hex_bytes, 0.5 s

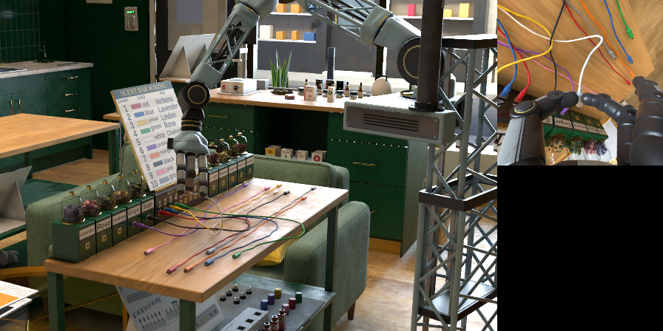R -167 556 2098, -5 94 -33, 22 -31 -92, 4, tips 0 -15 158, 30 100 174, 0 12 160, -30 99 174. Base. Camera 1569, 0 22 98, 100 -2 0

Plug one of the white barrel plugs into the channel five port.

A1F30577D7106A5C3BFFF8008267DB8007C381C8007D97DA8007DC81C800800800
